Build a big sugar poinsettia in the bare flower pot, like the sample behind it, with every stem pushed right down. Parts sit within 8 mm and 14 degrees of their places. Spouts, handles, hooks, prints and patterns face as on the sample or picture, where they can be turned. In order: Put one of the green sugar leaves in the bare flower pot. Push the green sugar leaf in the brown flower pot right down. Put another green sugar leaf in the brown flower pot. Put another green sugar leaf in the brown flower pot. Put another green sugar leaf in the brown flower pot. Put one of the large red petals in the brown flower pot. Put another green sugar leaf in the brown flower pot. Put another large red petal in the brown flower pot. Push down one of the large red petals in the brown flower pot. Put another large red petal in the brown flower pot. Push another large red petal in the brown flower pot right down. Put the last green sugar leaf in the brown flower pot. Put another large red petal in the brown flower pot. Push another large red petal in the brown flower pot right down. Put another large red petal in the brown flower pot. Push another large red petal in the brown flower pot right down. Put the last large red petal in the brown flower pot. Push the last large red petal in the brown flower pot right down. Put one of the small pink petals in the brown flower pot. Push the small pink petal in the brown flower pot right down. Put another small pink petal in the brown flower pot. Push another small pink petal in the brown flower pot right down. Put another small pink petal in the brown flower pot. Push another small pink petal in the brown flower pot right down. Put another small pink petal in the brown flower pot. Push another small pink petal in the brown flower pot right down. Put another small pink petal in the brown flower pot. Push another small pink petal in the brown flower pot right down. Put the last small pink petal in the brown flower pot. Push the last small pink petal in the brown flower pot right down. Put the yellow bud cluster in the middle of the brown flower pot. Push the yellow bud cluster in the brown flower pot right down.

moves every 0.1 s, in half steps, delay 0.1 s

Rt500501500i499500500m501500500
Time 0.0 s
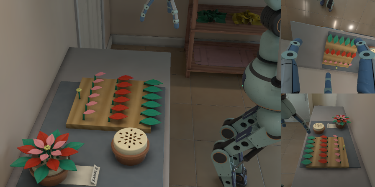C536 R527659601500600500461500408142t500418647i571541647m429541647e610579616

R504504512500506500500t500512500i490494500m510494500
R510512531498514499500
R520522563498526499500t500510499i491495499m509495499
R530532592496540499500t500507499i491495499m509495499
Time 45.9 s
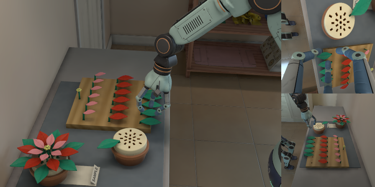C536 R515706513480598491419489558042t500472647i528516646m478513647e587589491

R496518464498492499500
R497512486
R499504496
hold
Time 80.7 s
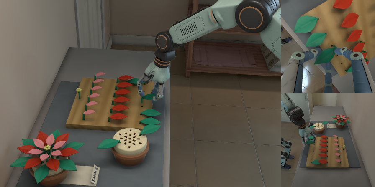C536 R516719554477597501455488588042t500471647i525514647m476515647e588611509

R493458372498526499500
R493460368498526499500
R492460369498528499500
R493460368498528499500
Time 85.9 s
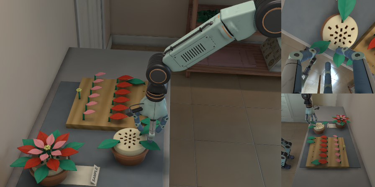C536 R514711494492600503496497600050t500466647i528516647m471516647e588599480

R515504618505472508500
R513510616505472508500
R513526611505472510500
R513542605503474510500
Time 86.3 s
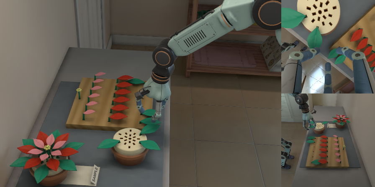C536 R516712519485599504475493597050t500467647i528516647m471517647e591599491

R512546591504478508500
R509540576504482506500
R505532551502488505500
R504524529501494503500
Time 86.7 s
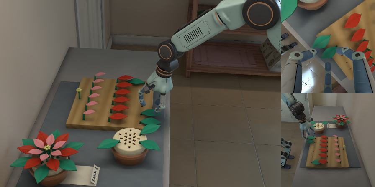C536 R518720539478598502460489591050t500467647i528516647m471517647e589606502

R502514511
R501504504
hold
R500500500500498500500
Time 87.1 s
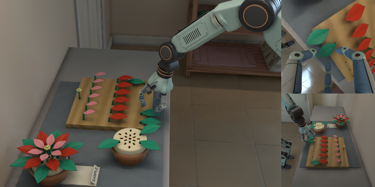C536 R518724543477597502457488590050t500467647i528516647m471517647e588608505

hold
R500500500500500500500
R500502500
R499510497500496500500
R499518496500492500500
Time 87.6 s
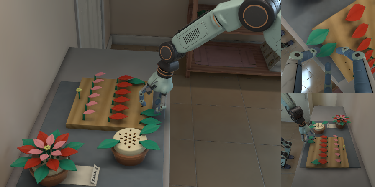C536 R518724543477597502457488589050t500467647i528516647m471517647e588608505

R499524497500494500500
R500524500500496500500
R496518501
R491512501
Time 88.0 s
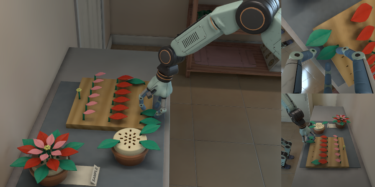C536 R518729542477597500453488587050t500467647i528516647m471517647e586611506

R487506500
R487502500
hold
R497500501
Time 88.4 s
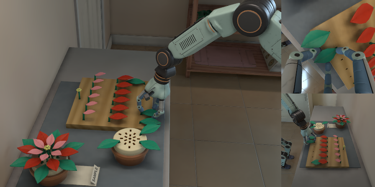C536 R515730542477597500453488587050t500467647i528516647m471517647e585613506

hold
hold
Rt500503499i497499500m502499500
hold
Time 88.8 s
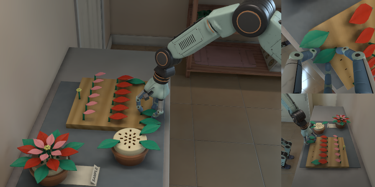C536 R515730543477597500453488587050t500467647i528516647m471517647e585613506

Rt500502500
Ri498499500m502499500
Rt500501501m502499501
Rt500502500
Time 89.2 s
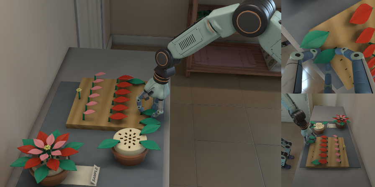C536 R515730543477597500453488587046t500469647i525515647m472516647e585613506

Rt500503500
Rt500503499m503498499
Rm504498499
Rm504497499
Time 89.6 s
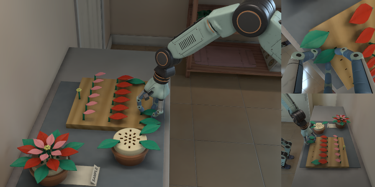C536 R515730543477597500453488587044t500470647i525515647m473516648e585613506

Rt500500499m504497499
hold
hold
R498498499499500496500
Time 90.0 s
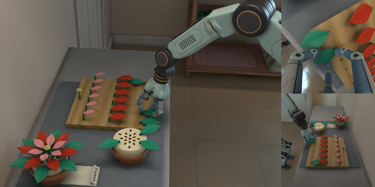C536 R515730543477597500453488587043t500470646i525515647m475515647e585613506

R496496499
R496494501499500497500t500501500m503498499
R498490499t500501501m504497499
R500484500t500502501
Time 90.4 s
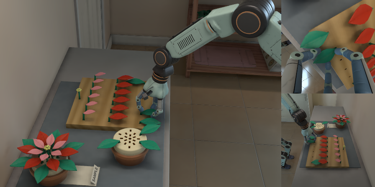C536 R515729543479598500452490587043t500469646i525515647m475515647e584614506

R500476500m503497499
R499458497500502500500t500503500m503497499
R497442486500510500500t500500499m500499500
R491440450500532500500m499501500
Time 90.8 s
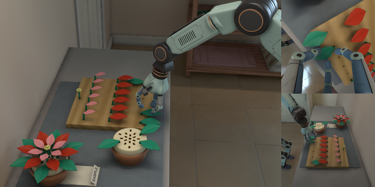C536 R515724542479598500453490588039t500471647i525515647m478512646e586611505

R485446414500552500500t500498499
R479452394500564500500t500499500
R476456389500568500500
R473466392499570502500
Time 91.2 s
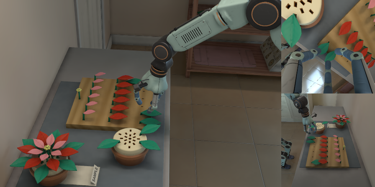C536 R512711526480598507485490598040t500470646i525515647m478513646e589601493

R471476392499572502500
R469488393500572500500
R466496394500572500500
R463500397499572502500
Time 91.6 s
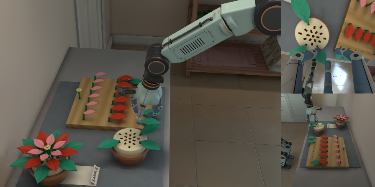C536 R507706503487598517537489592041t500470647i524515647m477513646e588600480

R465502402500570500500
R469504414500564500500
R473508428499552502500
R481514453499536502500
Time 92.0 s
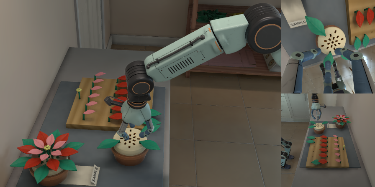C536 R500706482497597523577488563041t500470647i525515647m477513646e580607470

R489518472500522500500
R494512487500510500500
hold
hold
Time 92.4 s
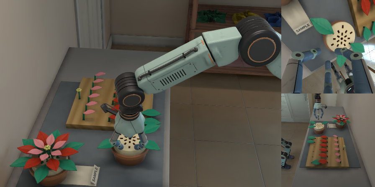C536 R497709475501597523588488547041t500470647i525515647m477513646e576613466

hold
R507502517500490500500t500497500i504502500m494504500
R512502536500478500500
R522502563500460500500
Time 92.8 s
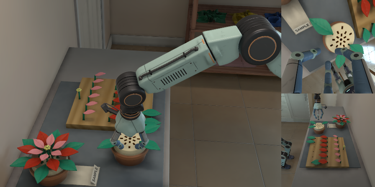C536 R498709477499597523585488551045t500469647i526515647m475514646e576612467

R529502583500446500500
R534502595500438500500
R534504600500436500500
R533504601500434500500
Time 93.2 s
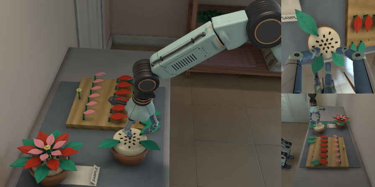C536 R504710496490597520558489581050t500467647i528517647m471517646e582605475

R533504601502434501500
R534512600502434501500
R535520602503434499500
R534532600503434499500
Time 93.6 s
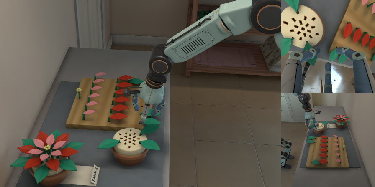C536 R510712517481597513513489599050t500467647i528517647m471517646e588600486

R531540596500436500500
R529540585500444500500
R525534571502452501500
R518528549502466501500
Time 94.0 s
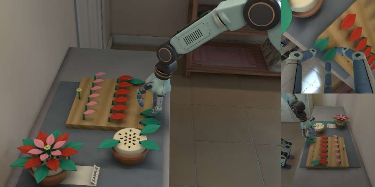C536 R516720537477597504469489595050t500467647i528517647m471517646e589604499

R511524529501480498500
R503516514501490498500
hold
hold
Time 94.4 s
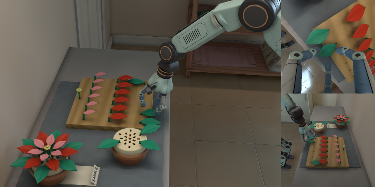C536 R518724543477597501457489589050t500467647i528517647m471517646e588608505

hold
R500508500500496500500
R500518500502492501500
R500524500502494501500
R498524499
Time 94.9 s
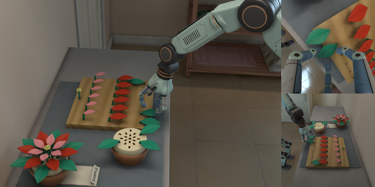C536 R518726543477597501454488588050t500467647i528517647m471517646e587609505

R494518500500498500500
R491510501
R489506502
R487502502
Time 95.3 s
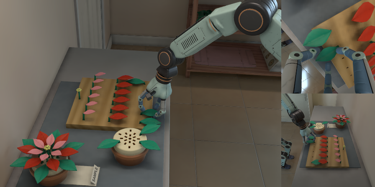C536 R517730543477597501453488587050t500467647i528517647m471517646e585612506

hold
hold
hold
hold
